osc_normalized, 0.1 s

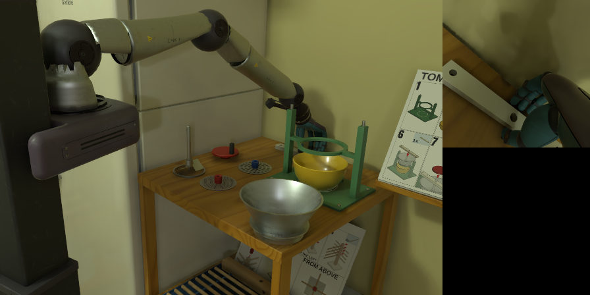R 771 -253 16, -2 -7 -100, 97 -25 -1, 37, tips 15 20 125, 21 73 126, 4 72 125, -13 72 121, -27 74 109. Base. Camera -482 -649 483, 82 47 -33, 50 -86 1

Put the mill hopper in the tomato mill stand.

[0.000, 0.000, 0.043, 0.000, 0.000, 0.000, 0.05, 0.000, 0.000, 0.000, 0.000, 0.000, 0.000, 0.000, 0.000, 0.000, 0.000, 0.000, 0.000, 0.000, 0.000, 0.000, 0.000, 0.000, 0.000]
